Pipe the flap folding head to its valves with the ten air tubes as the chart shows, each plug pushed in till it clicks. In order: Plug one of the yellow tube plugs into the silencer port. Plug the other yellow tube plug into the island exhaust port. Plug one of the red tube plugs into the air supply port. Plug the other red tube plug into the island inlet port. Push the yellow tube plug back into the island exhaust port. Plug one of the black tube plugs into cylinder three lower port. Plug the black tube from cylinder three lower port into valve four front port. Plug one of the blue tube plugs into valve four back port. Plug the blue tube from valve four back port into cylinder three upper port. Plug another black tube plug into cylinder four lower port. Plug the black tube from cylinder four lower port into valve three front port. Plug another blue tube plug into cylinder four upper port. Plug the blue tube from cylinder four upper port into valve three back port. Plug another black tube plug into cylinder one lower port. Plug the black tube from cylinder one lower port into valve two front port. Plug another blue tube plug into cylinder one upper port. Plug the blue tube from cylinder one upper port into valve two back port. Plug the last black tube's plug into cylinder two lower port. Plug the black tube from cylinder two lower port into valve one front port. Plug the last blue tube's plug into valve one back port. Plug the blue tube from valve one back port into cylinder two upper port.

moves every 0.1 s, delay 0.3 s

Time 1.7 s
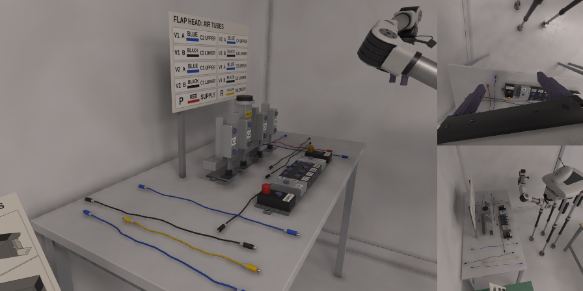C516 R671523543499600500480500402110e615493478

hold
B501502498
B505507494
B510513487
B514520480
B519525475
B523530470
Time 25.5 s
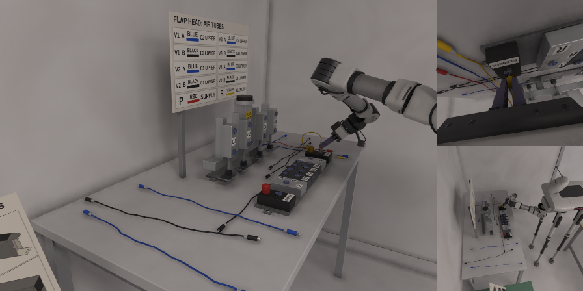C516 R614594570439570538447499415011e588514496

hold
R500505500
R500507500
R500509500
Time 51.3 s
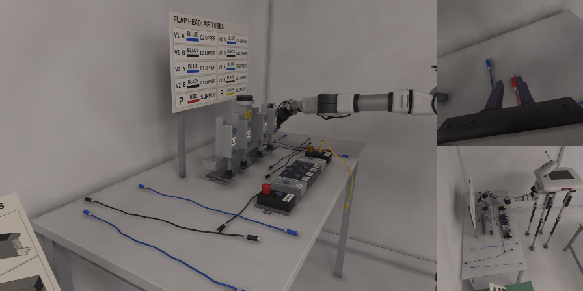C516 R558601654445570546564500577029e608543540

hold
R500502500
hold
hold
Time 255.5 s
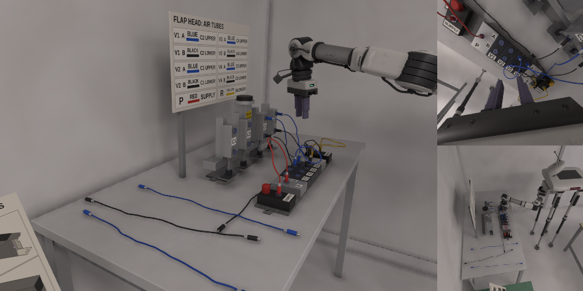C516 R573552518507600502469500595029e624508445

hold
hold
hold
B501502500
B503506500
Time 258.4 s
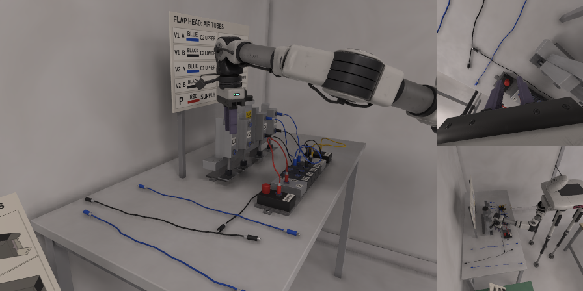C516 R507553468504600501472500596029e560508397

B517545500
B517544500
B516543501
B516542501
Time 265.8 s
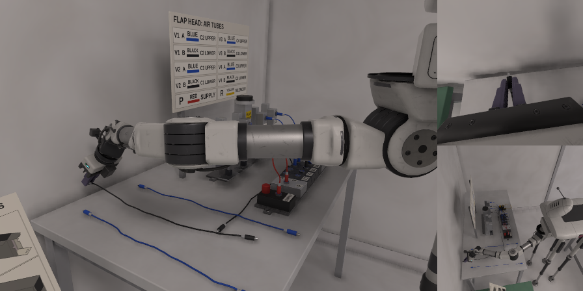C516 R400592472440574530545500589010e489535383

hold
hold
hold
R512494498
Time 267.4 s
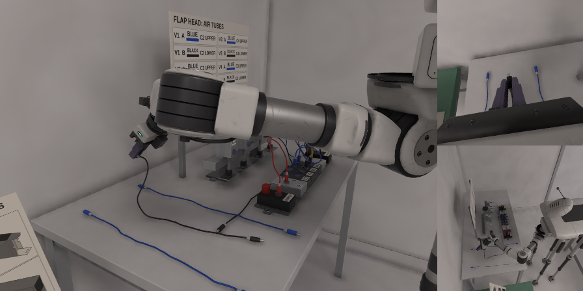C516 R445567466441574532546500589010e492513358

R547475494
R548475494e505488495
R548474494e502495496
R547474493500501499500e504491498
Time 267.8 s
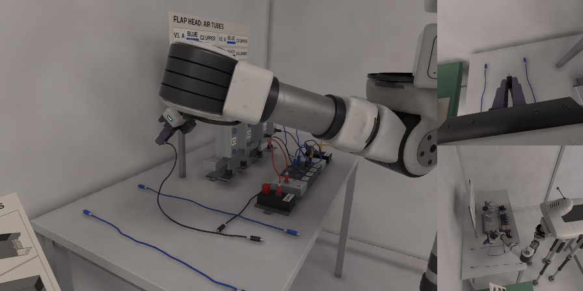C516 R465556463441574532547500588010e496505354

R547475493e501496502
R549475495e497500509
R549478499e498493516
R549485508
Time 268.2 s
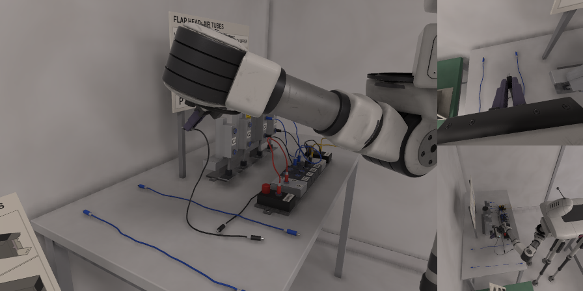C516 R486545459441574533548500588010e497502353

R548493518499501500500
R543504528e494501555
R538512535e493510562
R535517539500501499500
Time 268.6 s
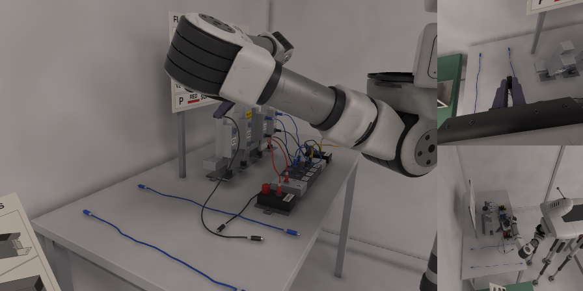C516 R504539461441574533548500587010e496499359

R534517539
R534518538
R533520537
R527530532500501500500
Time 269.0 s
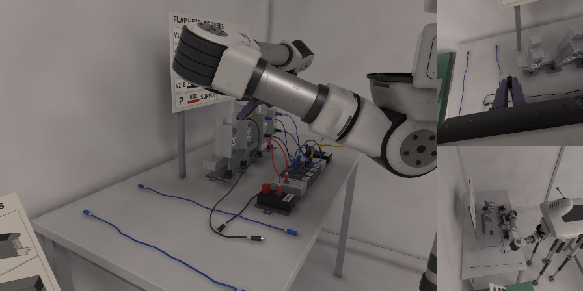C516 R522545478442575533550500587010e496499391

R521540524500502500500
R512547514
R504550506
R495545504
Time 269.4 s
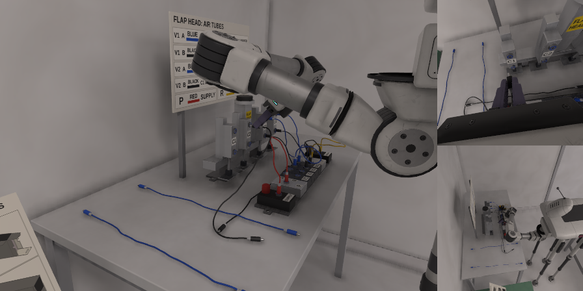C516 R534557492442574533551501586010e502502412

R489535506
R486519508500501500500
R486506508
R491500505
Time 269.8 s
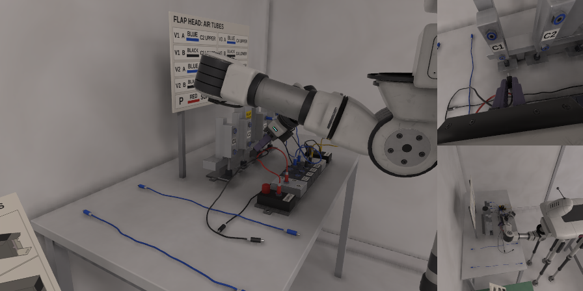C516 R533576495442574534551500586010e501512416

hold
hold
hold
hold
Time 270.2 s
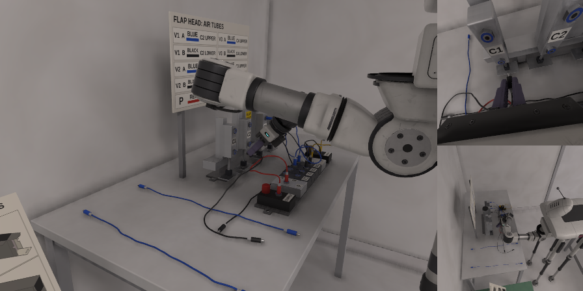C516 R529578497443574534552500585010e500513415

hold
hold
R495500500
R490500499
R486500499
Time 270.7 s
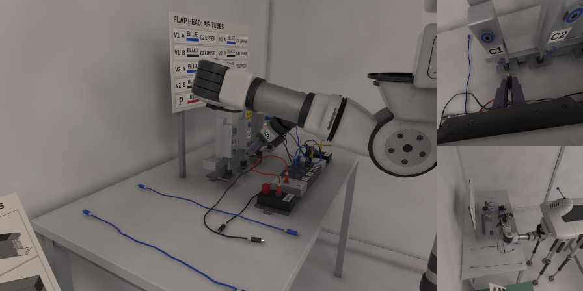C516 R529578497443574534552500585010e500513415

R485499501
R487499503
R491500504
R493500504
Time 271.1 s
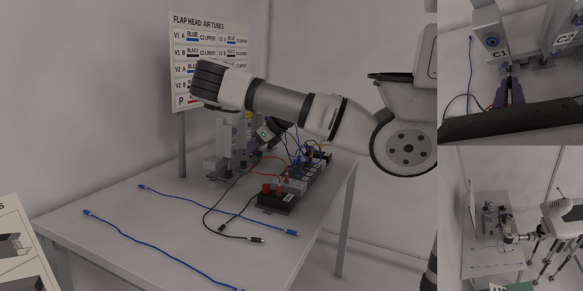C516 R525578497443574534552500586010e498513412

R494500504
R496500502
hold
R498500501501500500500
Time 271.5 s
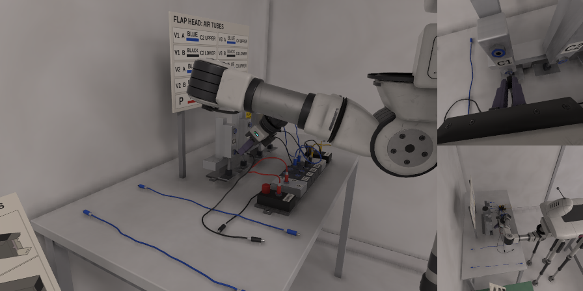C516 R521578499443575534552500585010e498513411

hold
R498500501
R496500502
R494500504
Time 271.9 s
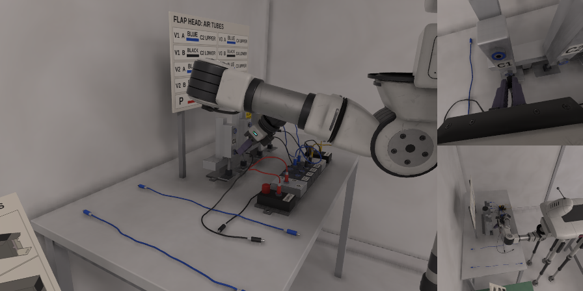C516 R521578499443575535552500585010e498513410

R492500505
R491500505
R491500505
R492500505
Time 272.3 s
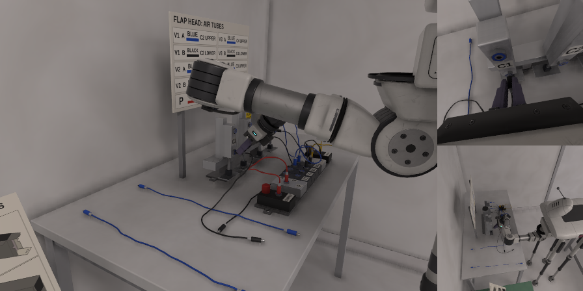C516 R520578499444575534552500585010e498513410

hold
R493500504
R496500502
R498500501
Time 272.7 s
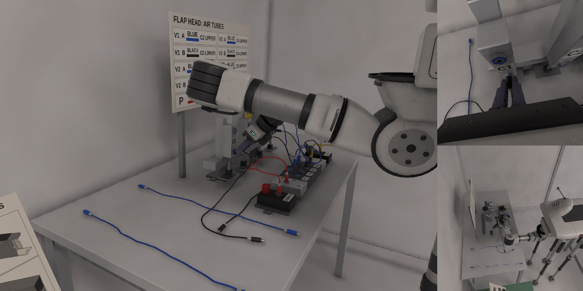C516 R519578500444576534552500585010e498513410

R500500500
R501500499
hold
hold
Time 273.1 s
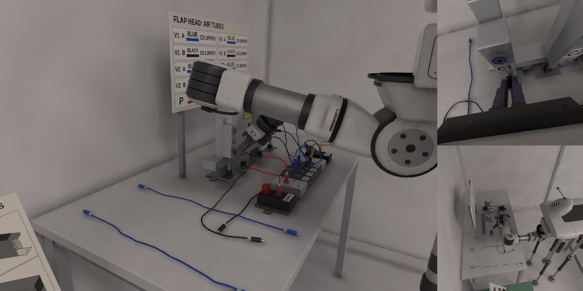C516 R519578500444575535552500585010e498513410

R500499499499500500518
R500499500
hold
R500500500
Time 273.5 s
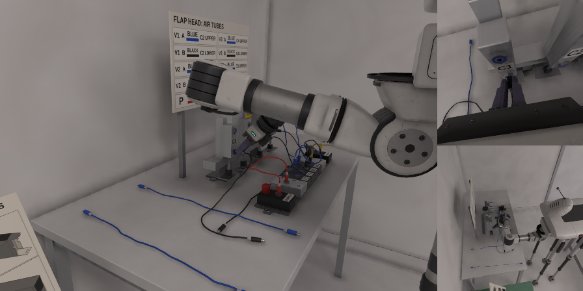C516 R519578500443575535552500585010e498513410

hold
hold
hold
hold
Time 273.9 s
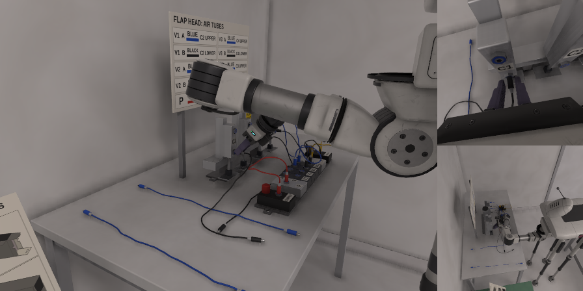C516 R519578500443575535552500585028e498513410

R505493497
R510487494500501500500
R514485493501508500500
R516486493501515500500
R516487492500519500500
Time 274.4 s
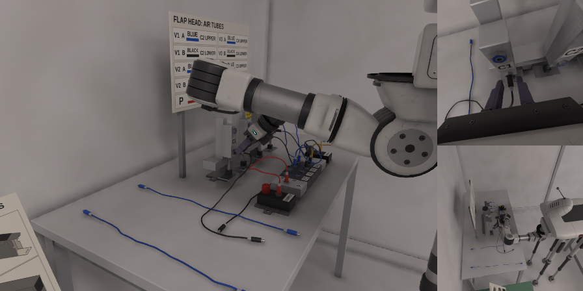C516 R521576499443575535552500585028e498513410

R515488490500520500500
R511491488500519500500
R507494487501519500500
R502496485501519500500
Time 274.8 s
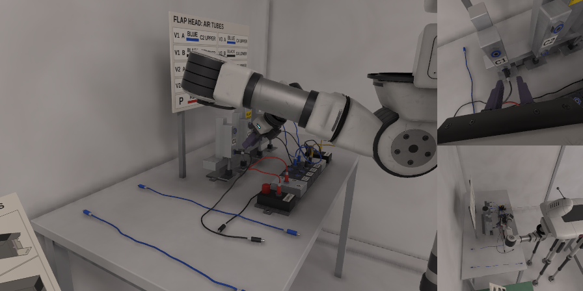C516 R527570495452574547570500571028e496509403

R499497482501520500500e495500454
R498498481501520500500
R497499480501519500500
R496500480501519500500
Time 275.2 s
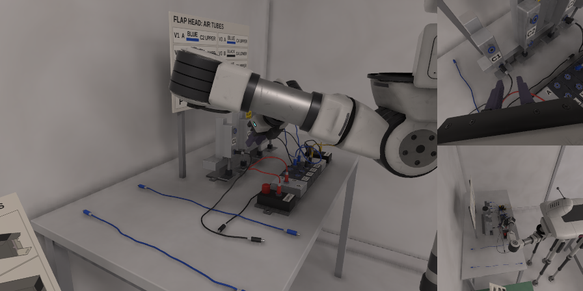C516 R530567488469574560589500545028e492508383

R496499480500519500500
R497499479500520500500
R496500479500520500500e511493457
R496500478501519500500
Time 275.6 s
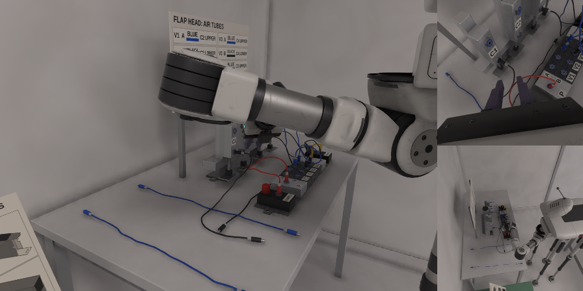C516 R528567480485573567598500521028e492509366

R496499479501519500500
R496500479501520500500
R496500479500520500500
R497500479500520500500
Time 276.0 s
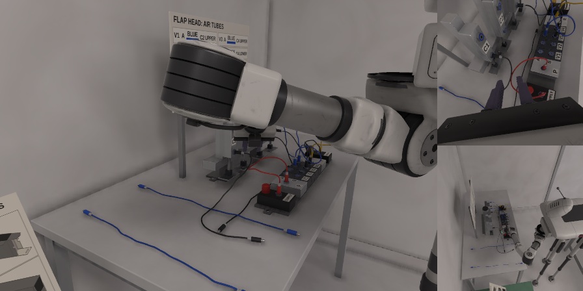C516 R527567471505573569600500493028e496507348

R497501479501520500500
R498502479501520500500
R498502479500520500500
R498503480500520500500
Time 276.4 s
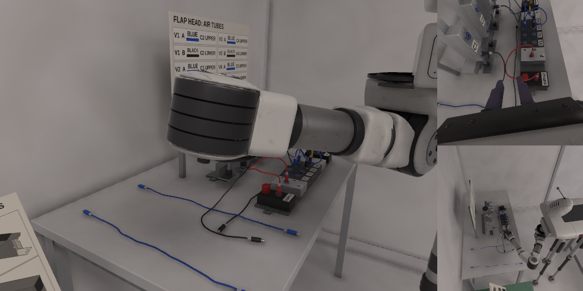C516 R525567461527572564592500461028e500520333

R498504481500520500500
R497505481500519500500
R497506480500519500500
R497508478500520500500
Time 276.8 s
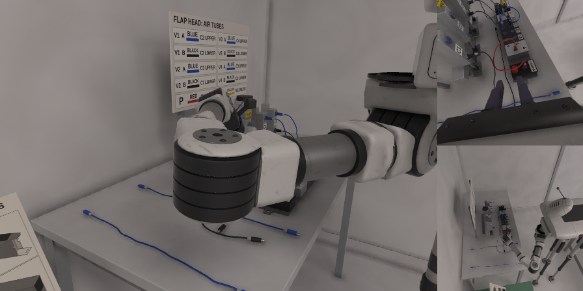C516 R524568452545571554577500436028e501533330

R496510477500520500500
R496511477500519500500
R496512478500519500500
R496513479500520500500
